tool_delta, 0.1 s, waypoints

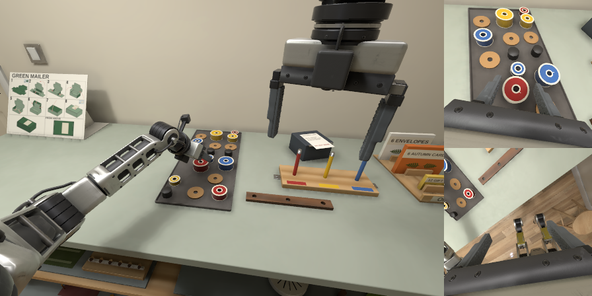R 130 132 250, 0 100 0, 86 0 -52, 110. L -78 395 609, 36 71 60, 86 0 -52, 64. Base. Head 31 31. Camera 453, 0 51 86, 100 0 0

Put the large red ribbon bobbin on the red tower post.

R500500500 L478500521500500500500
